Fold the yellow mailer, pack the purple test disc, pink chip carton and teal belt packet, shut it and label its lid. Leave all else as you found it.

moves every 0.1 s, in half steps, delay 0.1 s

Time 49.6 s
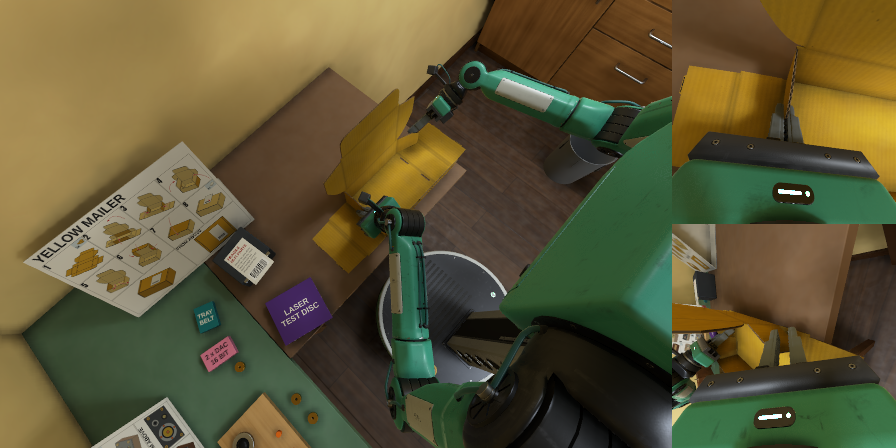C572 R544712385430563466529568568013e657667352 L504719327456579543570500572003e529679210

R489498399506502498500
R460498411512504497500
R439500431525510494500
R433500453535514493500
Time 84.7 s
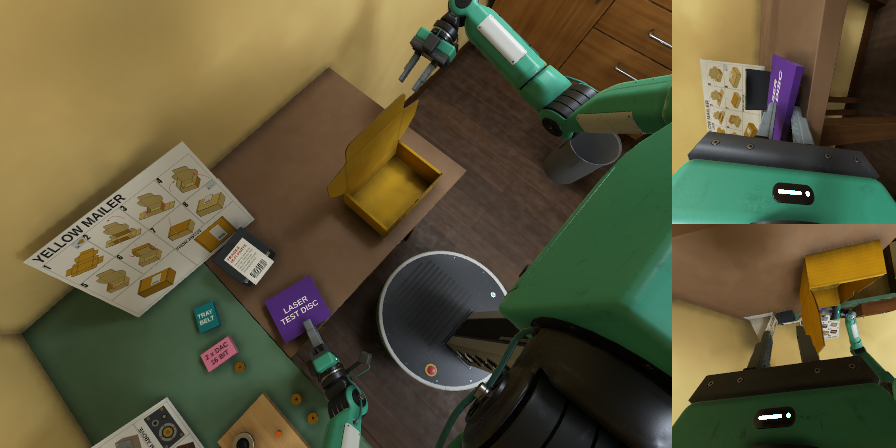C572 R536680404439550438571500430036e628664366 L467718249452528584514596476023e483625152

hold
L500498500500500500493
hold
L500498500500500500494
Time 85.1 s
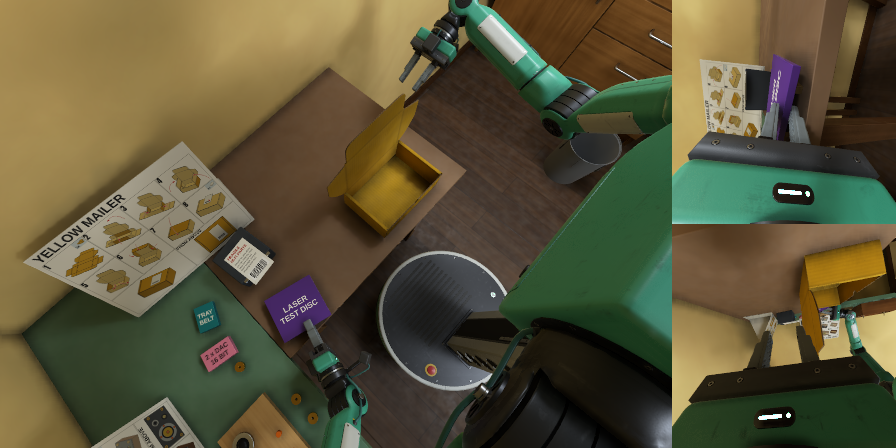C572 R536680404439550438571500430036e628664366 L467718249453528584514596476016e483625152

hold
L502498498500500500495
hold
L502500498500500500495
hold
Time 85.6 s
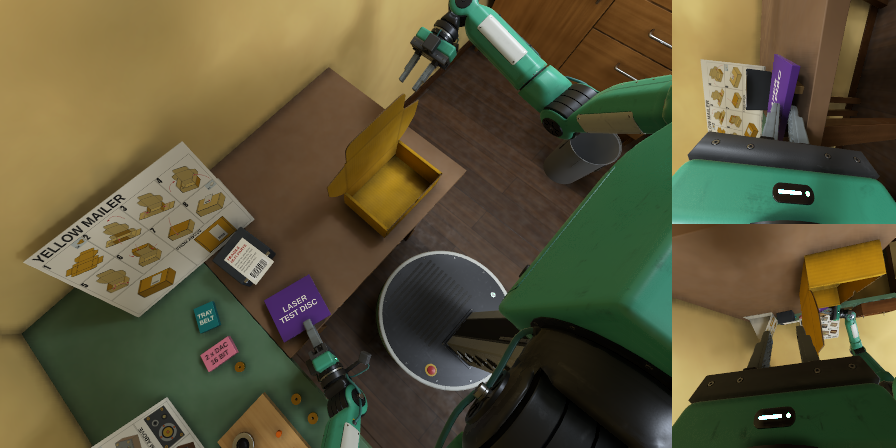C572 R536680404439550438571500430036e628664366 L467718249452527584514596476013e483625152

hold
L502490500500500500500
L502478500502500502500
L502466502
